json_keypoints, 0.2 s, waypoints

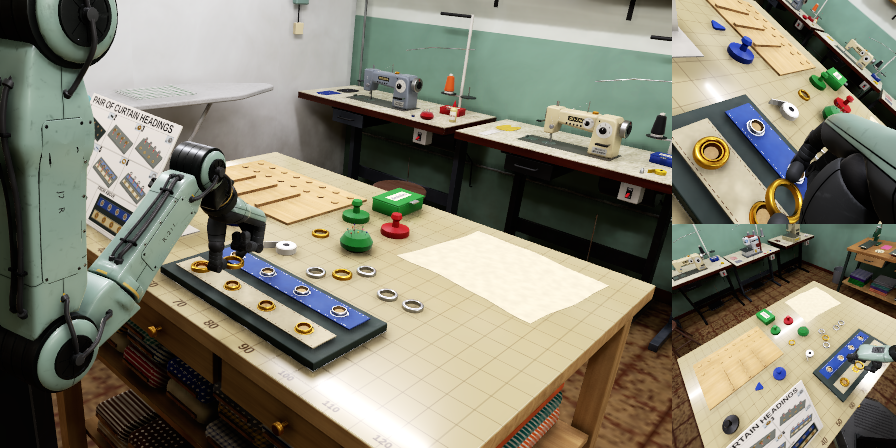R 156 366 74, 0 1 -100, 24 97 1, 22, tips 23 28 129, 23 84 131, 8 53 78, -14 50 70. Base. Camera 540 -622 595, -18 91 -37, 97 22 7
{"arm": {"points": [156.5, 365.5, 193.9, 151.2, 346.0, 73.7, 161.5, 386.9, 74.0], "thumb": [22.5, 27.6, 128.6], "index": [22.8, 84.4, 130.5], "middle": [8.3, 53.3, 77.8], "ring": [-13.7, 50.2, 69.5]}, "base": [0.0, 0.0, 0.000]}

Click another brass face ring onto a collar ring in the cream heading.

{"arm": {"points": [158.1, 364.5, 182.8, 154.6, 352.1, 62.7, 161.1, 378.2, 62.8], "thumb": [22.5, 32.6, 127.6], "index": [23.8, 78.4, 128.5], "middle": [8.3, 53.4, 78.7]}, "base": [-0.2, 0.0, 0.001]}
